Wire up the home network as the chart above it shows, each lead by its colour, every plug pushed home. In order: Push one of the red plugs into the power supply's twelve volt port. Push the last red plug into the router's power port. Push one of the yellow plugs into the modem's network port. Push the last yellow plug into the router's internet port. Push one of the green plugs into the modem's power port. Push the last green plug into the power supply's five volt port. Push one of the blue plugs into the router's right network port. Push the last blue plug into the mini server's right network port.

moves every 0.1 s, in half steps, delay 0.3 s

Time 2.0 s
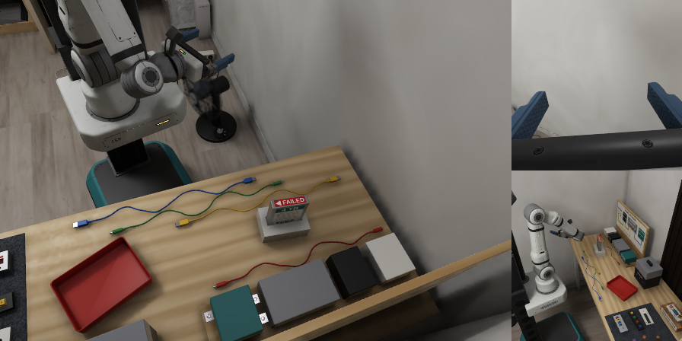C557 R485641439560515578578509438110e405570446

hold
B501500503
B504500512
B507500526
B511500542
R500500502 B515501558
B519501572
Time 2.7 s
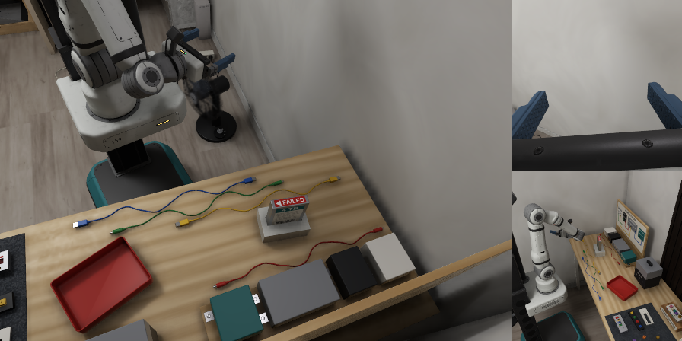C557 R485641439559515579579509439110e406570445

B522501586
R500500502 B524502597
B525502606
B525503613
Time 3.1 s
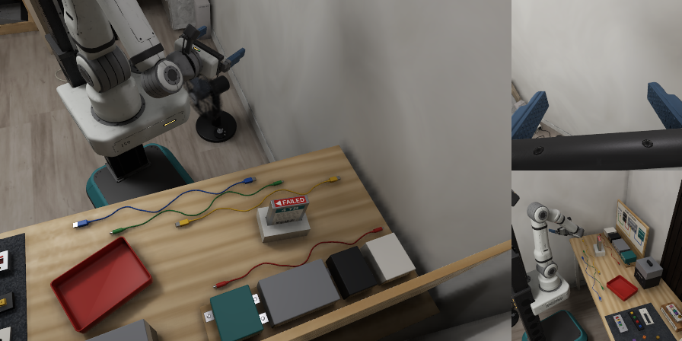C557 R491641445550515585585509448110e410570442

R500500500500498500500 B526505615
B526505613
B524505610
B522505604
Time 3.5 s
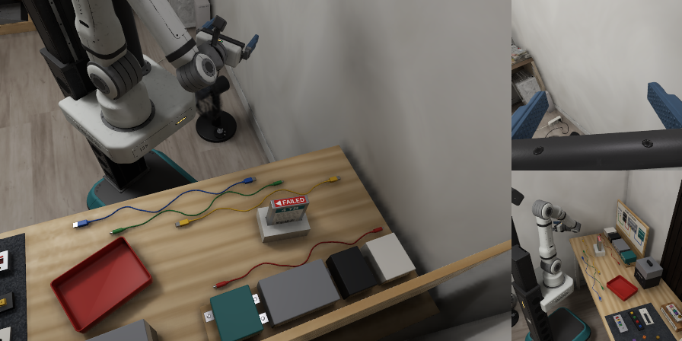C557 R498641458531515594594509468110e419570438

B521508593
B519509576
B513506558
R494496496 B509508542
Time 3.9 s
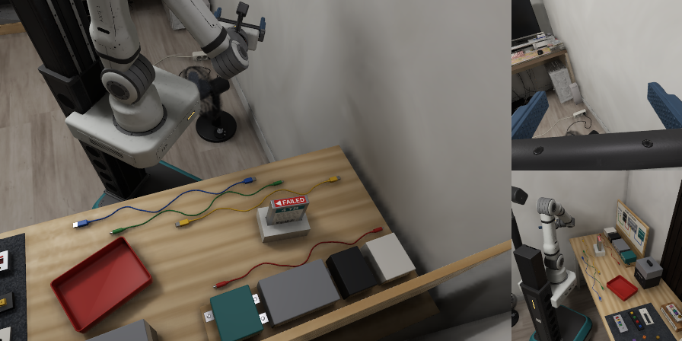C557 R500641472509515599599508490110e430570435

R504500502500502500500 B506510526
R504502500 B502510515
hold
R500500498
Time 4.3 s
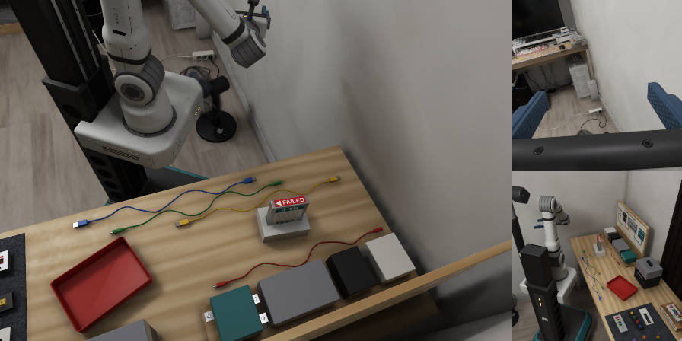C557 R502641484492515599599509507110e438570435

hold
hold
hold
hold
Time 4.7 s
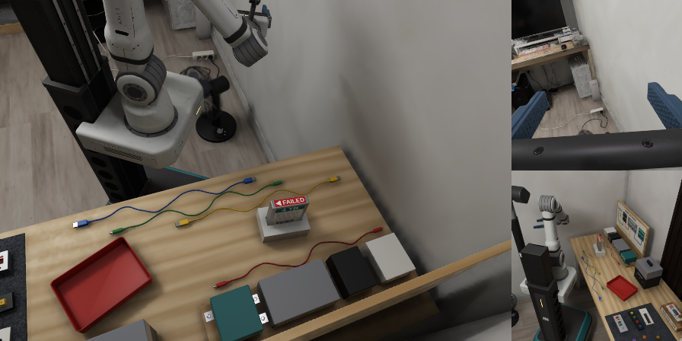C557 R502642484491515599599509508110e439570435

R506502492494500500500 B500500500
R517504483486502502490
R533510467476508503500
R548514452468512505477
R564518432464520507500
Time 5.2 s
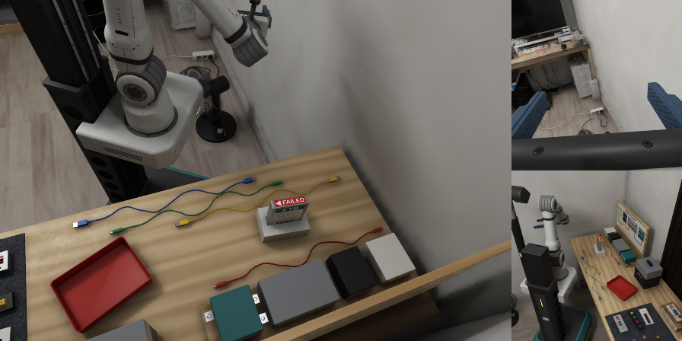C557 R502642484491516598599509507110e439570435

R581522417462526509481
R587524409466532509500
R587524405470534509485
R587524403476536509500
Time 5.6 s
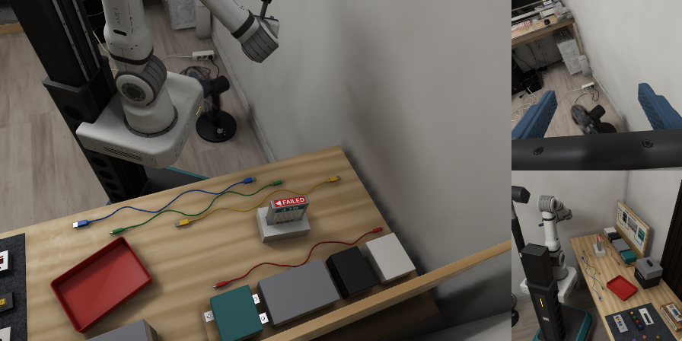C557 R511644474498536593599513497087e438570435

R587522403478536509484
R585522403482536509500
R583524403484538509484
R583524403486538508500
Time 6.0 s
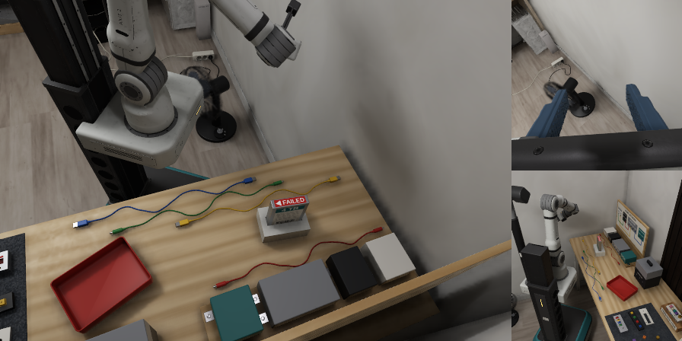C557 R529649455515556582594516471063e444571433

R583522403488538508489
R583522401490538508500
R581524401490538508500
R581526401492538506500
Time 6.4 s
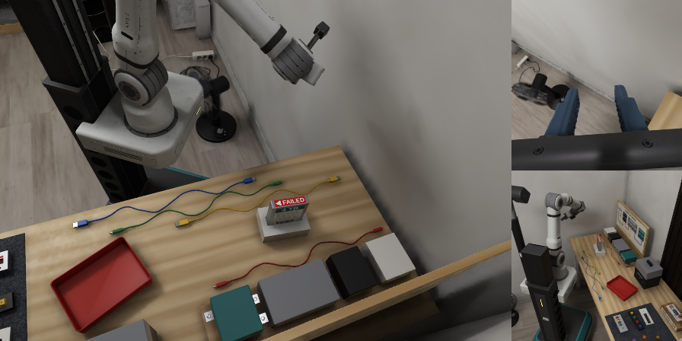C557 R544653437529565570584517449038e453572428

R581526403492538506500
R581526403492538504500
R581526403492538504500
R579526403492538502500
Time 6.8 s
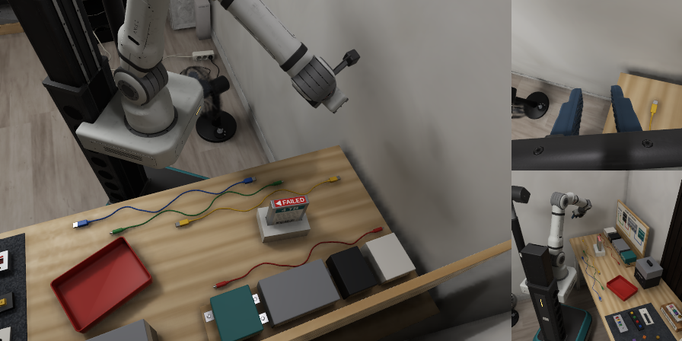C557 R563659414543573554564517425030e464576421

R581528403492538502500
R579528401490536500500
R579528401490534500500
R577530403488532500500
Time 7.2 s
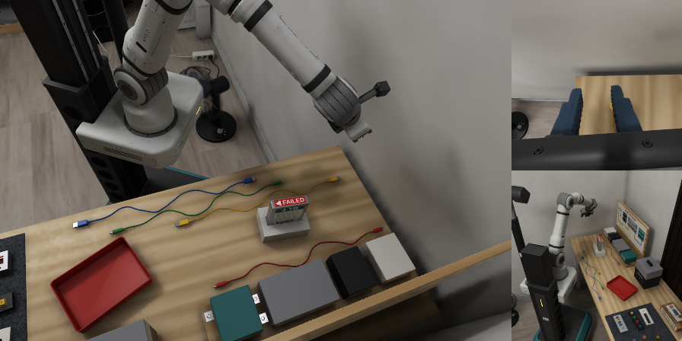C557 R580664394553577537542514410030e475581414

R575532408488530502500
R567532422488524502500
R556532436490518502500
R539528457492512504500
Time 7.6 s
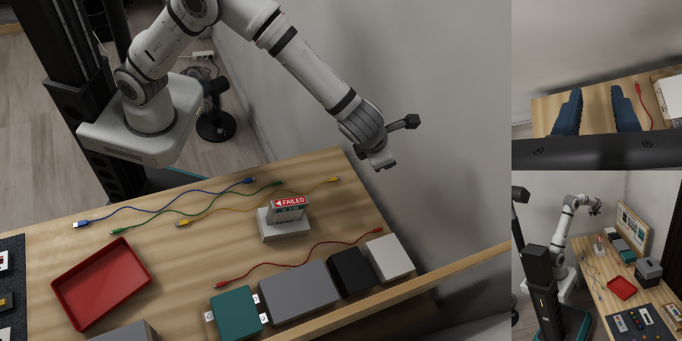C557 R596670373559579518519508402030e487590406

R525522475496506504500
R512510490498502502500
hold
hold
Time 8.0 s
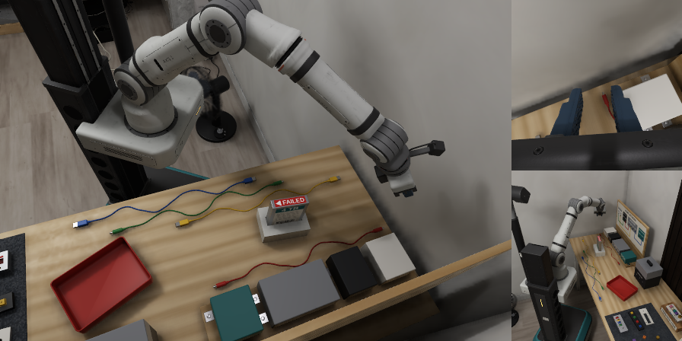C557 R608676359558581504505501400030e497600401

hold
R500500500
R500506500e500506500
R500516500e500516500
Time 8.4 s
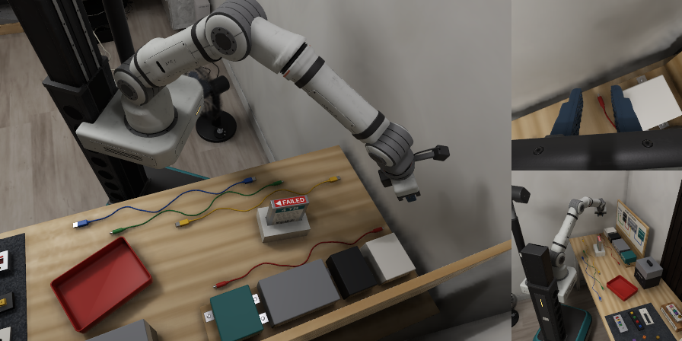C557 R609677357557582503504500400030e499602400

R498530500e500530500
R500540500e500540500
R500550500e500544500
R500552500e502544500
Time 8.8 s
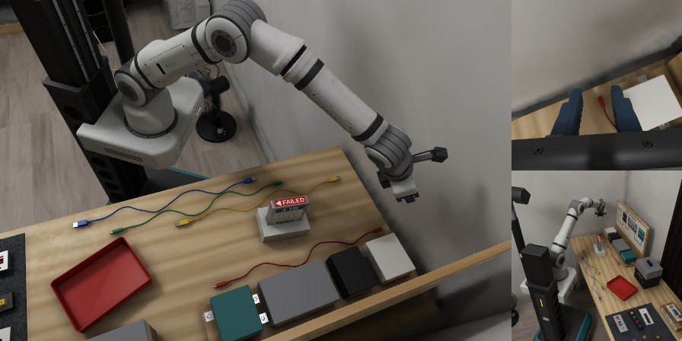C557 R609680357557582503504500400030e499603400

R498548500e500542500
R498542500e500542500
R500540500e500542500
R500538500e500542502
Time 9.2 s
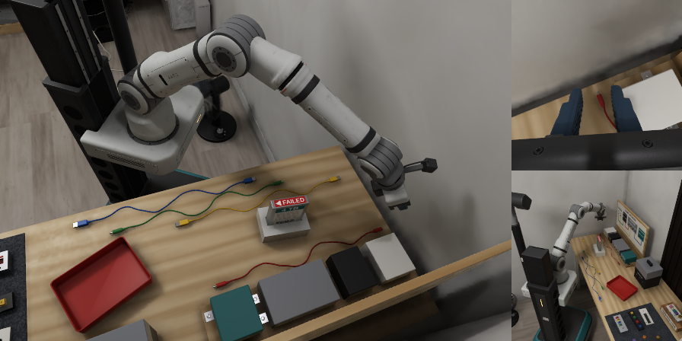C557 R609690358557582503504500400030e499612400

R500540500e500542502
R500542500e500542500
R500542500e500542500
R500542500e500542500
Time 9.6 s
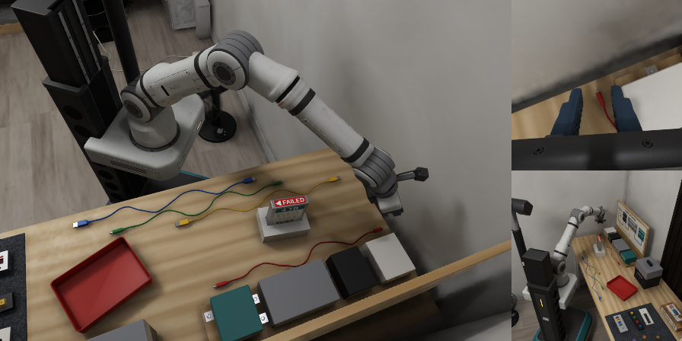C557 R609699357557582503504500400030e499621400

R498540500e500542502
R500542500e500542500
R500540500e500542500
R500540500e500542500
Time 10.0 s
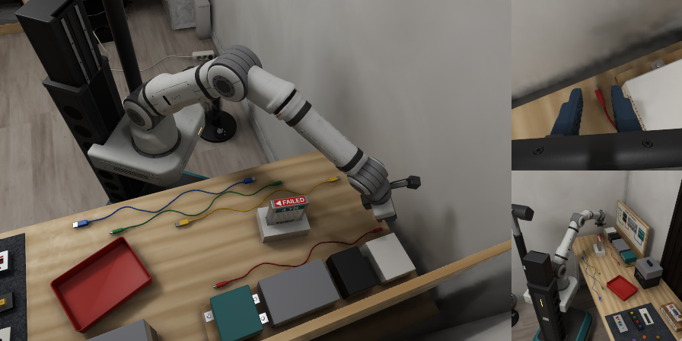C557 R609708357557582503504500400030e499630400

R500542500e500542502
R500540500e500542502
R500534500e498540502
R498520500e496532502
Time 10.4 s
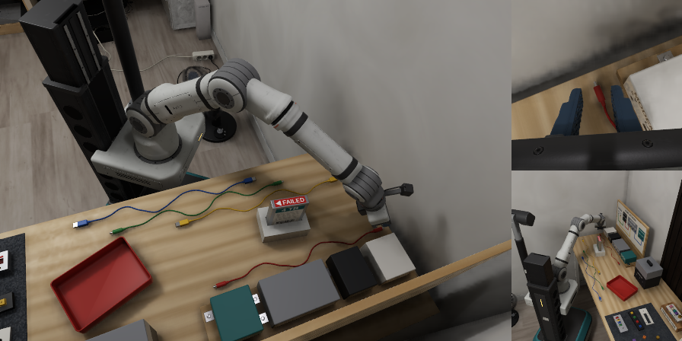C557 R609716357557582503504500400030e499639400

R498508500
R500500500
hold
hold
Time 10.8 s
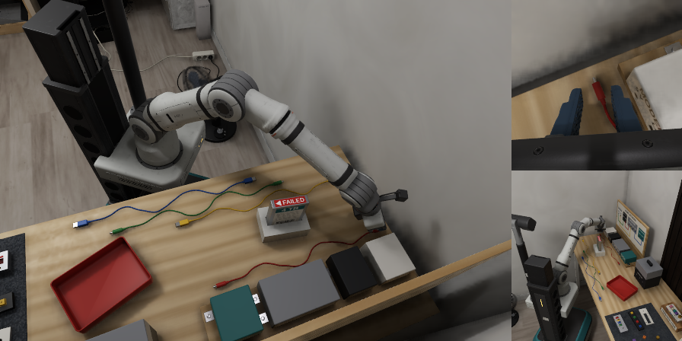C557 R609723357557582503504500400030e499647400

hold
R500506500
R502516500
R504528500
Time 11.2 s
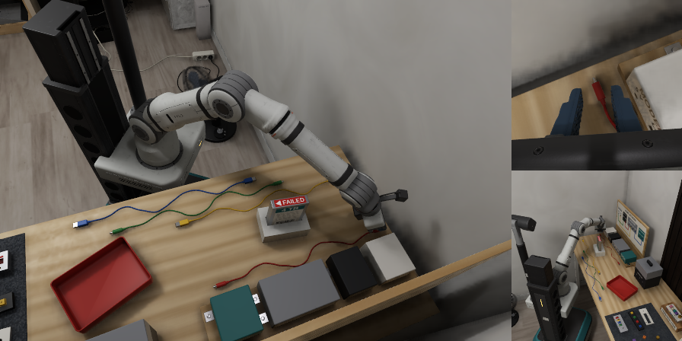C557 R609722357557582503504500400030e499647400

R508538500
R508544498
R510544498
R508536500
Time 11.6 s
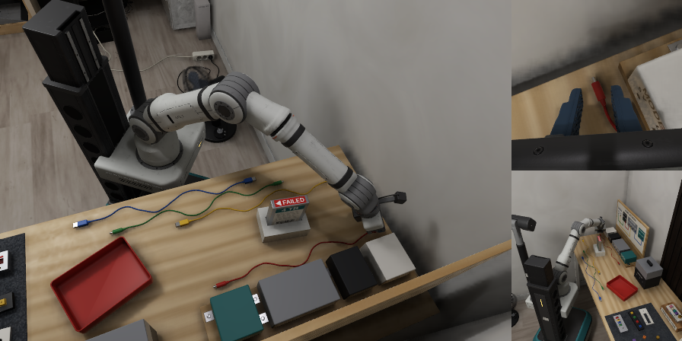C557 R610726357557582503504500400030e500648400

R508528500
R506518500
R504510500
R504510500
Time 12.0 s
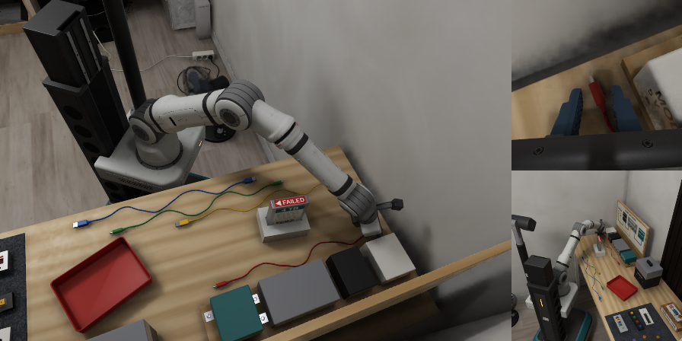C557 R612735357557582503505500400030e503652398

R504510500500500502469
hold
hold
hold
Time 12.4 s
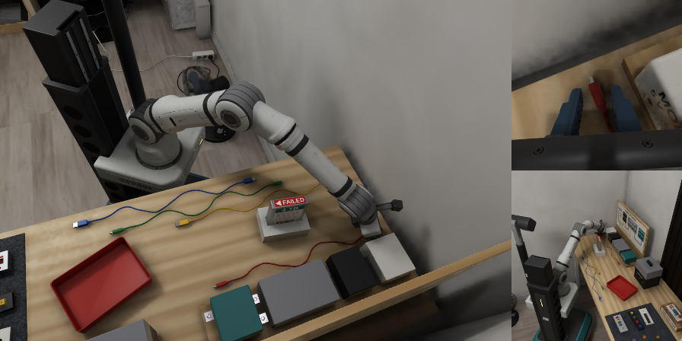C557 R612735357558582503504500400030e504653398

hold
hold
hold
hold
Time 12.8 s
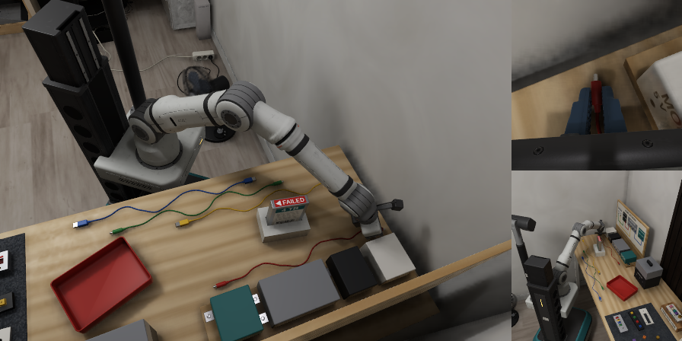C557 R612735358557582503505501400011e504653398

R500498500
R500486504500502498500
R504470512500506490500
R507456522501510482500
R509448528499518474500
